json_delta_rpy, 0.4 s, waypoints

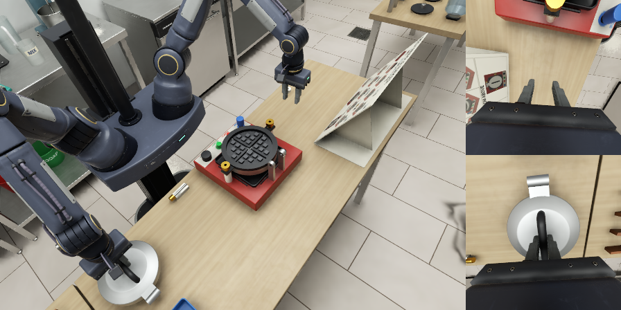R 380 -360 920, 0 0 -100, 2 -100 0, 16. L 423 395 981, 0 0 -100, -100 -6 0, 36. Base. Camera 848 -300 1692, -47 41 -78, 76 64 -12

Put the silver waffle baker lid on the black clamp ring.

{"right": {"position": {"x": 10.4, "y": 109.7, "z": 100.9}, "rotation": {"roll": -0.1, "pitch": -0.4, "yaw": -0.5}, "grip": 0.00}, "left": {"position": {"x": -0.4, "y": 0.8, "z": -0.2}}, "base": {"forward": -0.1, "left": 0.0, "turn_left": 0.0}}
